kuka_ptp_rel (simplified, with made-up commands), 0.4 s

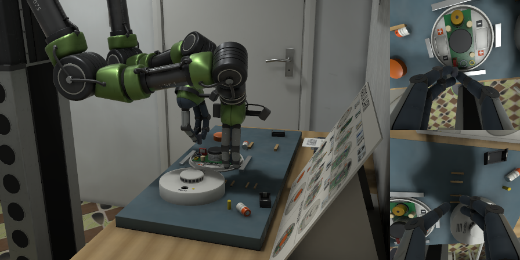R joints -5 17 83 36 -101 94, 563 -128 84, 1 -8 -100, 15 -99 8, 17, tips 0 -17 145, 12 17 147, -12 17 146. L joints -25 0 107 32 -96 105, 425 14 92, 10 9 -99, -26 -96 -12, 2, tips 0 10 145, 12 -13 147, -12 -5 145. Torso joints 761. Base. Camera 798 -1022 431, -33 90 -28, 94 33 -3

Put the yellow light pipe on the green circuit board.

R: PTP_REL {A1 9.37, A2 0.38, A3 -2.31, A4 -0.91, A5 0.58, A6 -8.77}
R: GRIP(16.2)
R: SET_index({index_x 0.0, index_y -0.7, index_z -0.9})
L: PTP_REL {A1 -0.57, A2 0.07, A3 -2.52, A4 -0.25, A5 2.17, A6 -1.40}
L: GRIP(0.0)
